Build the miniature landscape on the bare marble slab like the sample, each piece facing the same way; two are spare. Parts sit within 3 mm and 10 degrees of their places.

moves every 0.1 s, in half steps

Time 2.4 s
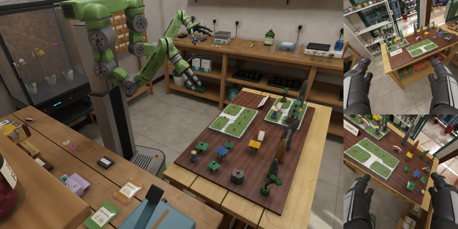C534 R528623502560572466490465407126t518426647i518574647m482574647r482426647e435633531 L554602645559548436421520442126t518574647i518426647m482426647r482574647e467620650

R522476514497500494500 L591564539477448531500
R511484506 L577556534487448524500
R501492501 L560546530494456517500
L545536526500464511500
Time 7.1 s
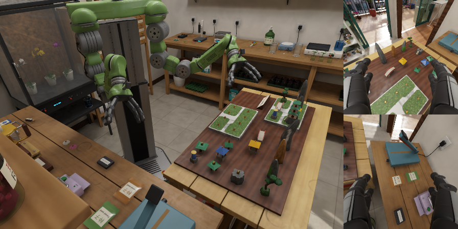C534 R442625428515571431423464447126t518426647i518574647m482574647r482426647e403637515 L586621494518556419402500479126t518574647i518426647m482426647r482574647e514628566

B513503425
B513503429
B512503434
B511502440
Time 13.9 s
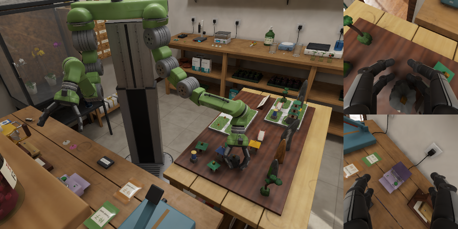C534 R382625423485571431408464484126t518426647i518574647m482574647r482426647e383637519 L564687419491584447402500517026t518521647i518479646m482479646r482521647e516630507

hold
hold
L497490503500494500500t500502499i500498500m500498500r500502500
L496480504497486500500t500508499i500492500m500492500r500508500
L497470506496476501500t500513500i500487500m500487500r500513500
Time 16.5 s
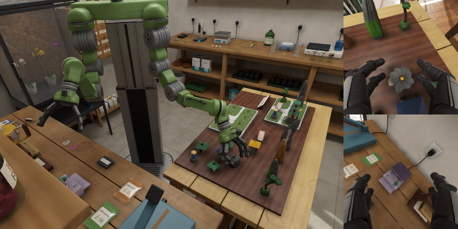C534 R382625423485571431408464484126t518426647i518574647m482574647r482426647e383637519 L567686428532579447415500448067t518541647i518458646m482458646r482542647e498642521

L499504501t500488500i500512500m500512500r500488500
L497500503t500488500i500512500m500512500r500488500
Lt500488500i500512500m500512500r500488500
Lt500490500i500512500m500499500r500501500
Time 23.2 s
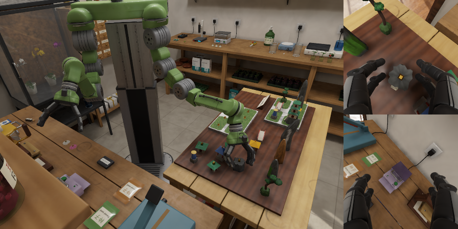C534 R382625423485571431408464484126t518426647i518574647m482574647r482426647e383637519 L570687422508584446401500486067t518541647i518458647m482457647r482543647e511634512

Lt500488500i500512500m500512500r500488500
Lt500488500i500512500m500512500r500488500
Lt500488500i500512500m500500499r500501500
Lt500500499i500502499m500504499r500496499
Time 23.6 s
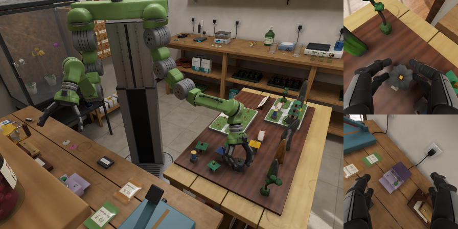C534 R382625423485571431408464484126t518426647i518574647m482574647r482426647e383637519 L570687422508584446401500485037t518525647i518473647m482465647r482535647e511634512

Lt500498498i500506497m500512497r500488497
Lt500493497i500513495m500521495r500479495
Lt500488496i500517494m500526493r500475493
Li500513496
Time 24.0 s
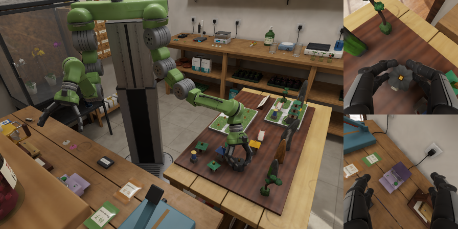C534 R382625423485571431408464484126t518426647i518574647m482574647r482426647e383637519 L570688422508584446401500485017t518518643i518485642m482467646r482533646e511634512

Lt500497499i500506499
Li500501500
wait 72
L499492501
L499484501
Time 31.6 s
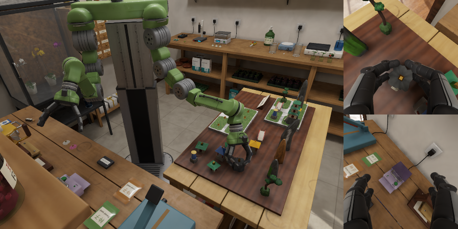C534 R382625423485571431408464484126t518426647i518574647m482574647r482426647e383637519 L570687422508584446401500485009t518515642i518490641m482467646r482533646e511634512

L497474503
L498462507500496500500
L501440521500482500500
L505424540500466500500
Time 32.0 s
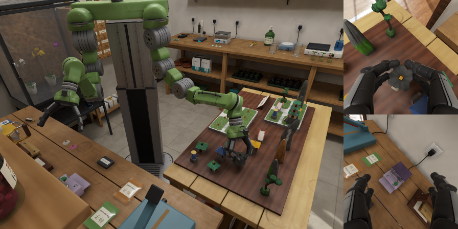C534 R382625423485571431408464484126t518426647i518574647m482574647r482426647e383637519 L570677425513584447403500476009t518515642i518490641m482467646r482533646e509633513

L508432568500456500500e468512536
L513450591500450500500e464520546
L516472599500446500500e464522546
L517486601503446500500
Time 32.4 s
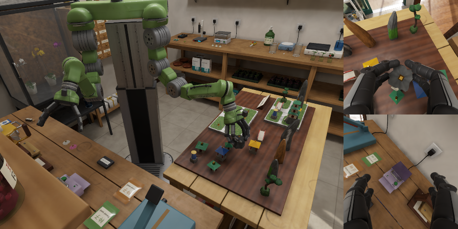C534 R382625424485571431408464484126t518426647i518574647m482574647r482426647e383637519 L574669444532583455418500442009t518515642i518490641m482467646r482533646e502637523

L517496601503446500500
L518498599500446500500
L517504601500444500500
L517506601501444499500
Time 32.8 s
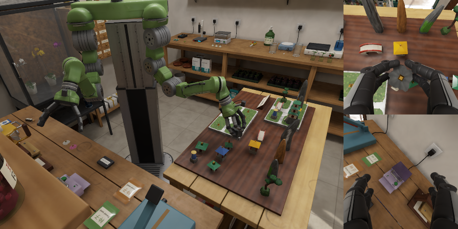C534 R382625423485571431408464484126t518426647i518574647m482574647r482426647e383637519 L577669462545584469443500418009t518515642i518490641m482467646r482533646e494640531

L517510601501448499500
L517512595501452499500
L513518582501460501500
L510520565501468501500
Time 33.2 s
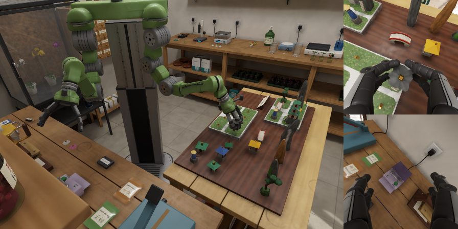C534 R382625424485571431408464484126t518426647i518574647m482574647r482426647e383637519 L582673484553584488477500403009t518515642i518490641m482467646r482533646e490641537

L506522544501478499500
L502520525501486499500
L500510511
hold
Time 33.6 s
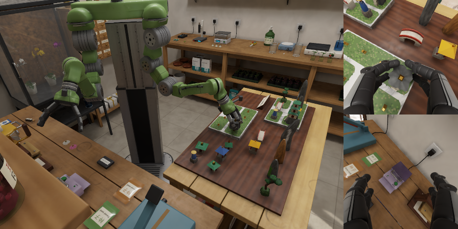C534 R382625423485571431408464484126t518426647i518574647m482574647r482426647e383637519 L583676489554584493486501401009t518515642i518490641m482467646r482533646e488642538

hold
L497498503
hold
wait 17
L500500503499498499500
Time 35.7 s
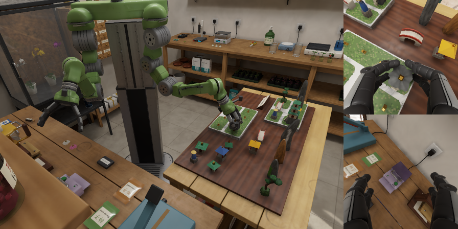C534 R382625423485571431408464484126t518426647i518574647m482574647r482426647e383637519 L582677489554584493486501401009t518515642i518490641m482467646r482533646e488642538

L499502504
L499506504
L497508503
L499508501
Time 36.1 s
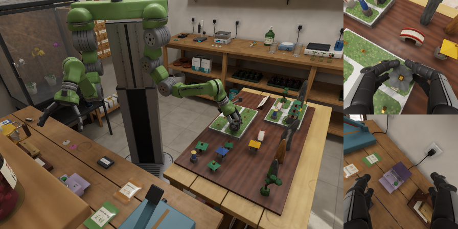C534 R382625423485571431408464484126t518426647i518574647m482574647r482426647e383637519 L583678489555583493487501401009t518515642i518490641m482467646r482533646e488642539

L499506501
L497506503
L497508503
L497508503
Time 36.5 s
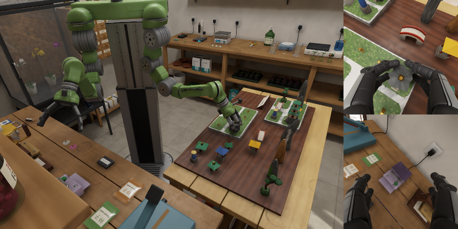C534 R382625423485571431408464484126t518426647i518574647m482574647r482426647e383637519 L583681489555583493487500401009t518515642i518490641m482467646r482533646e487643539

L499508501
hold
L499500501
hold
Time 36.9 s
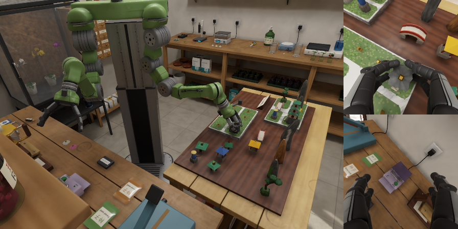C534 R382625423485571431408464484126t518426647i518574647m482574647r482426647e383637519 L583682489555583493487501401009t518515642i518490641m482467646r482533646e487643539

hold
L497496503
hold
hold
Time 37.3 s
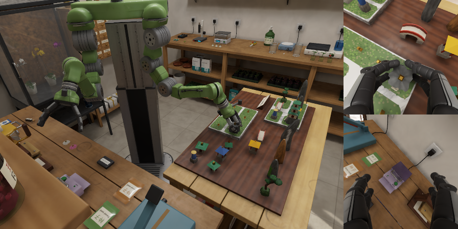C534 R382625423485571431408464484126t518426647i518574647m482574647r482426647e383637519 L583682489555583493487500401009t518515642i518490641m482467646r482533646e487643539

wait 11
Lt500503501i500496502m500520495r500480495
Lt500515503i500483505m500507499r500493499
Lt500526504i500469506m500492501r500508501
Lt500525502i500470503m500488500r500512500
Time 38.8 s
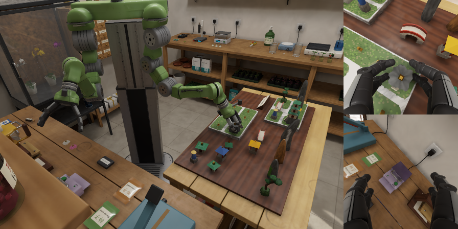C534 R382625423485571431408464484126t518426647i518574647m482574647r482426647e383637519 L583682489555583493487500401039t518530646i518475646m482465647r482535647e487643539

Lt500515501i500480501m500487500r500513500
Lt500506500m500493500r500507500
Lr500502500
hold
hold
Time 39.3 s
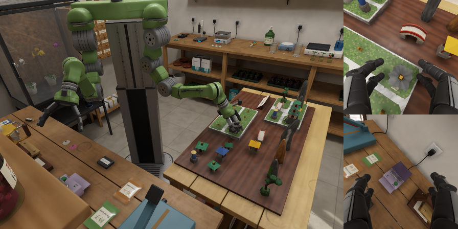C534 R382625423485571431408464484126t518426647i518574647m482574647r482426647e383637519 L583682489555583493487500401074t518545646i518455647m482454647r482546647e487643539

hold
hold
L496490501
L491482503
L487474504
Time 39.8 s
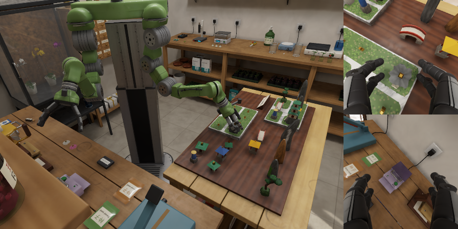C534 R382625423485571431408464484126t518426647i518574647m482574647r482426647e383637519 L582680489555583493487500401074t518545646i518455647m482454647r482546647e487643539

L489468503t500503500i500497500m500498500r500502500
L510464493499506499500t500509500i500491500m500492500r500508500
L537466481499514496500t500513500i500486500m500487500r500513500
L565478473499522493500t500513500i500486500m500486500r500514500
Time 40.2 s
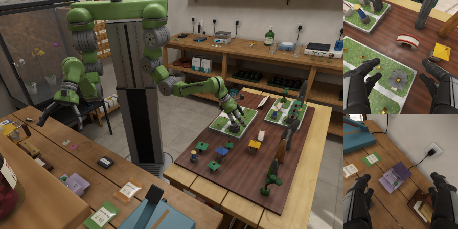C534 R382625424485571431408464484126t518426647i518574647m482574647r482426647e383637519 L586673486556582489480500402096t518556647i518444647m482445647r482555647e489641538

L582494467499526493500
L588504467496528493500t500504500
L582508467494528491500
L567514474496522493500
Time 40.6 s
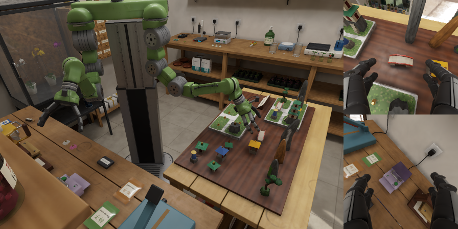C534 R382625423485571431408464484126t518426647i518574647m482574647r482426647e383637519 L603674479556579477463500407107t518562647i518438647m482438647r482562647e502640532

L550520482496518493500
L530524490497512494500
L514524495499508496500
L504514499
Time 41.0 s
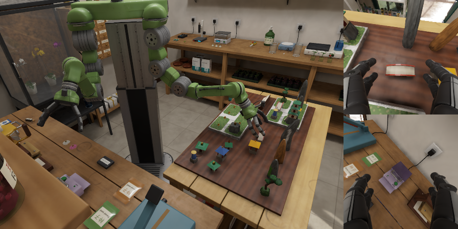C534 R382625424485571431408464484126t518426647i518574647m482574647r482426647e383637519 L611679476556577471454500411108t518562647i518438647m482438647r482562647e508639531

hold
hold
L503512500499502499500
L509526497
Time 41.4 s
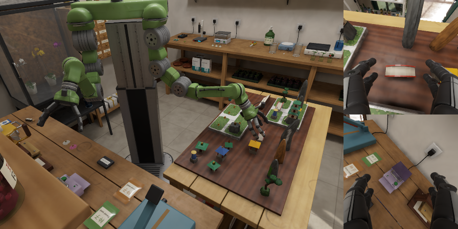C534 R382625424485571431408464484126t518426647i518574647m482574647r482426647e383637519 L612682476557577469453500412108t518562647i518438647m482438647r482562647e508640531

L513536496
L514536495
L510532496
L507522496t500496500i500502500m500501500r500498500
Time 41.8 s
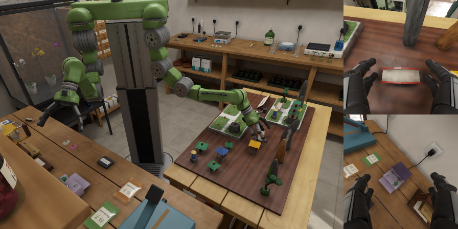C534 R382625423485571431408464484126t518426647i518574647m482574647r482426647e383637519 L615689474556577469453500412108t518562647i518438647m482438647r482562647e511640529

L504510499t500490500i500507500m500507500r500493500
L499504501t500488500i500511500m500511500r500489500
Lt500491500i500511500m500511500r500489500
Lt500495500i500511500m500511500r500489500
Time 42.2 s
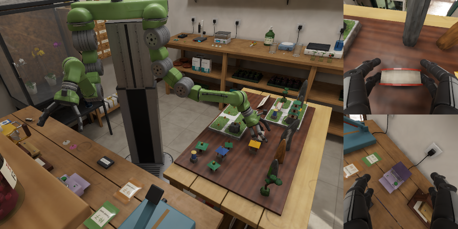C534 R382625424485571431408464484126t518426647i518574647m482574647r482426647e383637519 L615691474557576469453500412084t518549647i518450647m482449647r482551647e511640529

Lt500497500i500511500m500511500r500489500
Lt500496500i500511500m500499500r500501500
Lt500494500i500512500r500502500
Lt500492500i500511500
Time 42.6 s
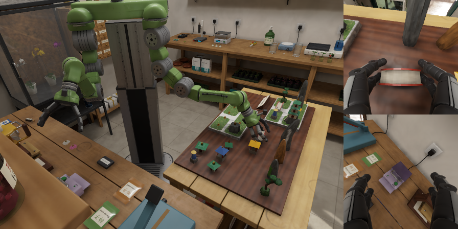C534 R382625423485571431408464484126t518426647i518574647m482574647r482426647e383637519 L615691474557576469453500412064t518544647i518463647m482449647r482551647e511640529

L499498501t500492500i500505500
Lt500491500i500504500
Lt500499500i500504499m500503500r500497500
Lt500496499i500510498m500510500r500490500
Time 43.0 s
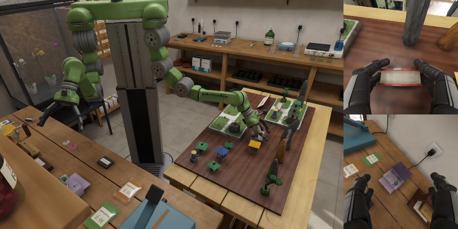C534 R382625423485571431408464484126t518426647i518574647m482574647r482426647e383637519 L615691474557576469453500412051t518536647i518469646m482450647r482550647e511640529

Lt500496500i500501500m500504500r500496500
Lm500498500r500501500
Lt500499500i500502500m500504500r500496500
Lt500496499i500510498m500511500r500489500
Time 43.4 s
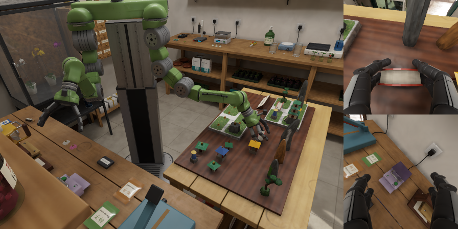C534 R382625423485571431408464484126t518426647i518574647m482574647r482426647e383637519 L615691474557576469453500412045t518532647i518471646m482450647r482550647e511640529

Lt500492498i500516496m500518499r500482499
hold
Lm500517499r500483499
hold
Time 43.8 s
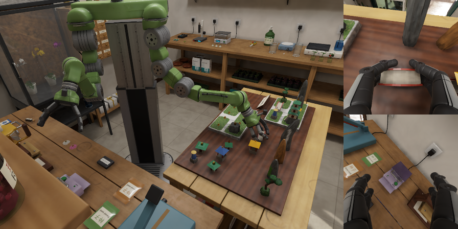C534 R382625423485571431408464484126t518426647i518574647m482574647r482426647e383637519 L615691474557576469453500412022t518525645i518486643m482451647r482548647e511640529

hold
hold
Li500499500
hold
hold
hold
hold
Li500501500
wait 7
L499492501
L499486501
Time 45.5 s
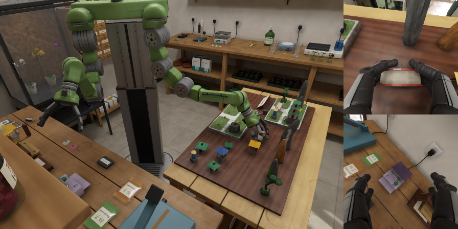C534 R382625423485571431408464484126t518426647i518574647m482574647r482426647e383637519 L615691474557577469453500412021t518524645i518487643m482451647r482548647e511640529

L499476501
L497466506
L495450527500502500500
L495440549e490504521
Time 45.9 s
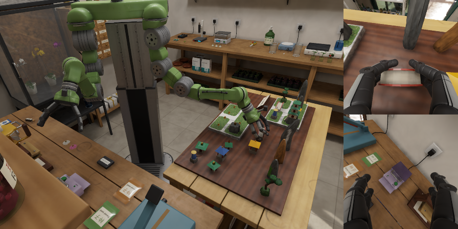C534 R382625423485571431408464484126t518426647i518574647m482574647r482426647e383637519 L615684476557576469452500412021t518524645i518487643m482451647r482548647e510639530

L493450576500504500500
L492468595500506500500
L486482603500506500500
L479490604500506500500
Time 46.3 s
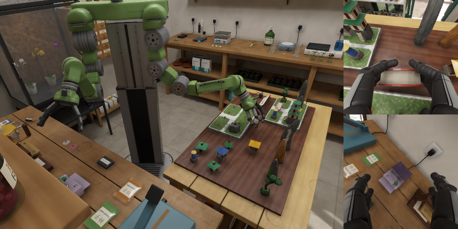C534 R382625424485571431408464484126t518426647i518574647m482574647r482426647e383637519 L613676494556576467449500414021t518524645i518487643m482451647r482548647e506641538

L465494599500506500500
L448494590500506500500
L431494578500506500500
L420494567500506500500
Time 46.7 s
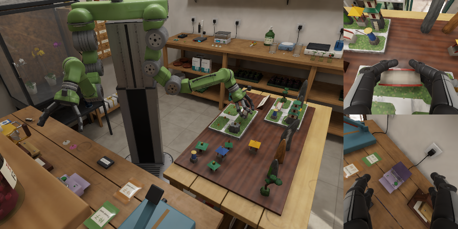C534 R382625424485571431408464484126t518426647i518574647m482574647r482426647e383637519 L603675513554576464445500417021t518524645i518487643m482451647r482548647e494644545

L416496557500506500500
L417500547500506500500
L430510537
L444518529500502500500
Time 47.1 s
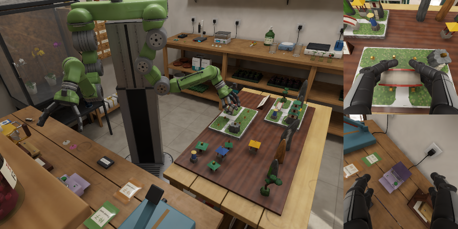C534 R382625423485571431408464484126t518426647i518574647m482574647r482426647e383637518 L586676523553576462442500419021t518524645i518487643m482451647r482548647e477644547

L464522521500502500500
L481524512
L491516506
hold
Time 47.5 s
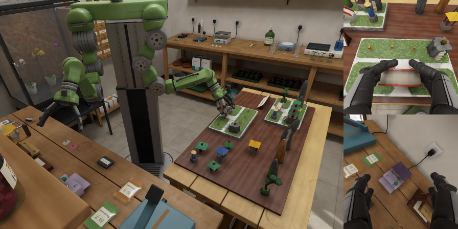C534 R382625423485571431408464484126t518426647i518574647m482574647r482426647e383637519 L580680525553576461441500419021t518524645i518487643m482451647r482548647e471645547

hold
hold
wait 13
L497500503500502500500
L500504503501502501500
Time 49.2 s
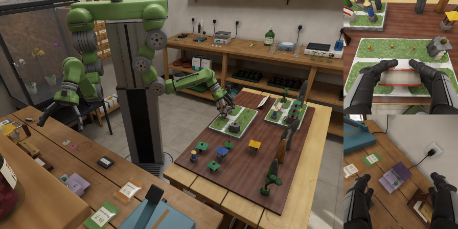C534 R382625423485571431408464484126t518426647i518574647m482574647r482426647e383637519 L580680525552576461441500420021t518524645i518487643m482451647r482548647e471645547

L500506503
L500508503
L497510503
L497510503
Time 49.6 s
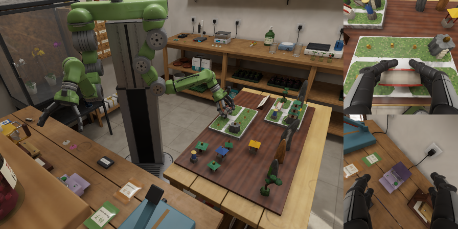C534 R382625423485571431408464484126t518426647i518574647m482574647r482426647e383637519 L581682526552576461440500420021t518524645i518487643m482451647r482548647e472645547

L497510503
L497514503
L499518501
L499498501
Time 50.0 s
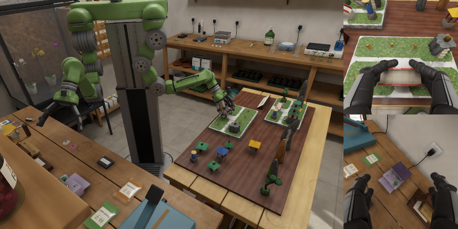C534 R382625424485571431408464484126t518426647i518574647m482574647r482426647e383637519 L581683526553576461441500420021t518524645i518487643m482452647r482549646e472646547

hold
hold
hold
hold
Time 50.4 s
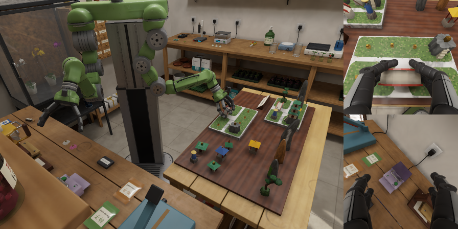C534 R382625423485571431408464484126t518426647i518574647m482574647r482426647e383637519 L581683525552576462441500420021t518524645i518487643m482452647r482549647e472645547

hold
hold
L499494501
L497492503
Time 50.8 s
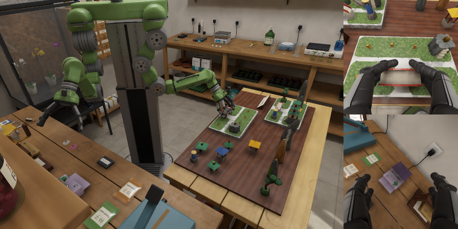C534 R382625423485571431408464484126t518426647i518574647m482574647r482426647e383637519 L581682525552576462441500420021t518524645i518487643m482452647r482549647e472645547

L493492501500500497500
L493494501501500496500
L496500501500500497500
L497504503
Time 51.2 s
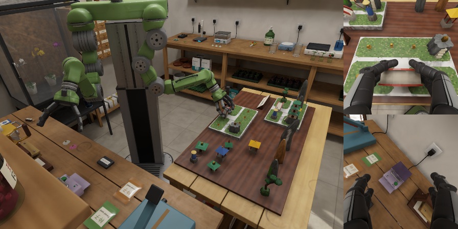C534 R382625423485571431408464484126t518426647i518574647m482574647r482426647e383637518 L580682525554575462441501420021t518524645i518487643m482452647r482549647e470645546

L499506501
L499506501
L500506503
L500506503
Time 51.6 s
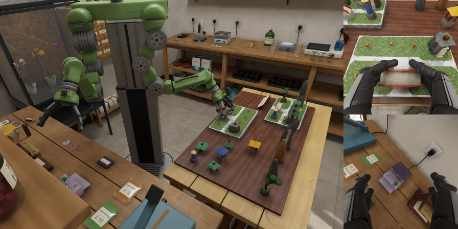C534 R382625423485571431408464484126t518426647i518574647m482574647r482426647e383637519 L580684525554575462441501420021t518524645i518487643m482452647r482549647e470645546

L499508501
L497508503
L497504503
hold
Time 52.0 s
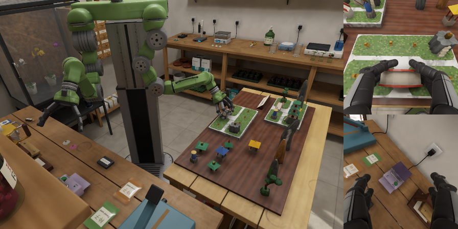C534 R382625423485571431408464484126t518426647i518574647m482574647r482426647e383637519 L580685525554575462441501420021t518524645i518487643m482452647r482549647e470646546

hold
hold
Lt500504501i500494502m500513500r500487500
Lt500519503i500476505m500502501r500498501
L499496501t500529502i500458504m500490500r500510500
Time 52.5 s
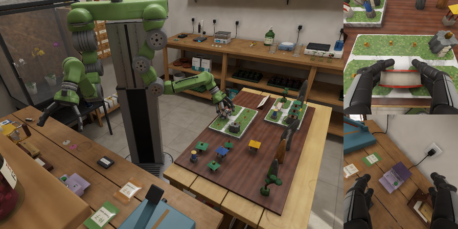C534 R382625423485571431408464484126t518426647i518574647m482574647r482426647e383637519 L580685525553575462441501420048t518536647i518473647m482450647r482550647e469646546

L500496503t500529501i500459502m500487500r500513500
Lt500520499i500473499m500487499r500513499
Lm500494499r500506499
hold
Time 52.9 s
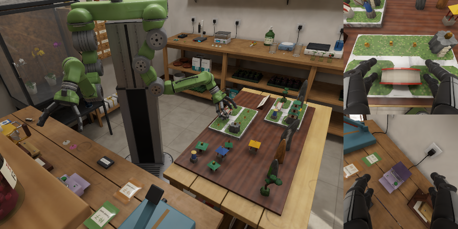C534 R382625423485571431408464484126t518426647i518574647m482574647r482426647e383637519 L580685525553575462441501420106t518562647i518439647m482438646r482562646e470646546

hold
hold
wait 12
L497492503
L493482507
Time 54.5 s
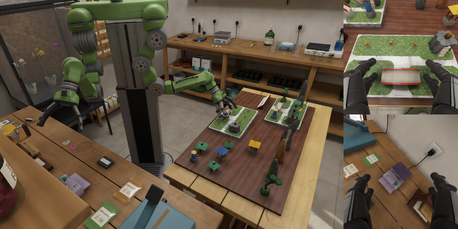C534 R382625423485571431408464484126t518426647i518574647m482574647r482426647e383637519 L580684525554575462441501420108t518562646i518438647m482438646r482562646e470646546

L489470511
L481462510t500495500i500502499m500504500r500496500
L459452501499508499500t500489500i500507499m500509500r500491500
L436446489499518499500t500487500i500512500m500513500r500487500
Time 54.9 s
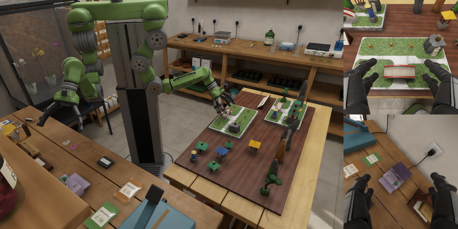C534 R382625423485571431408464484126t518426647i518574647m482574647r482426647e383637519 L575676526553575460439501421099t518557647i518441646m482442646r482558646e466644546

L418464471499530499500t500492500i500513500m500513500r500487500
L409488455497542500500t500496500i500513500m500513500r500487500
L410502442497552500500t500497500i500505500m500506500r500494500
L417510435496556499500t500495500i500505500m500505500r500495500
